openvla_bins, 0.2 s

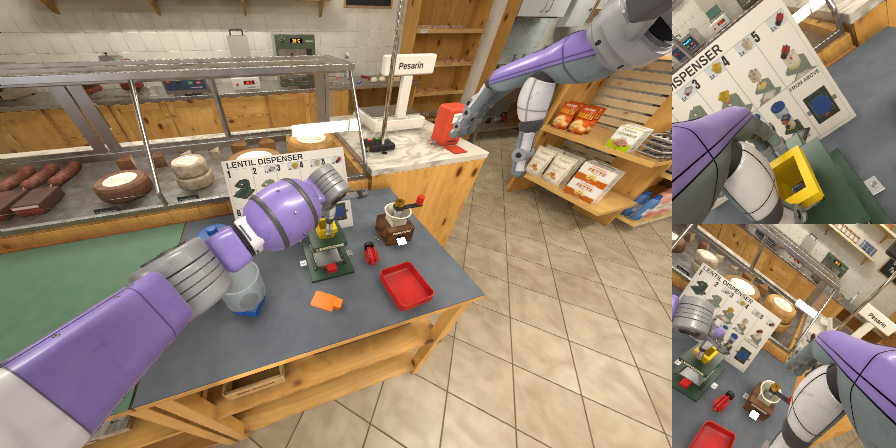R 220 -114 330, -4 69 72, -32 -69 65, 96, tips 15 -12 123, 21 106 124, 4 106 125, -13 107 122. L -32 1 668, 1 76 65, 30 62 -73, 53, tips 15 -13 124, 24 -80 126, 6 -81 125, -11 -43 56. Base. Head 0 41. Camera 596, 0 -75 -66

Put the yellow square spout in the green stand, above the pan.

128 128 128 128 128 128 255 128 128 128 128 128 128 128 128 128 128 128 128 128 137 135 130 129 127 101 128 128 128 128 128 128 128 128 128 128 128 128 128 128 128 128 128
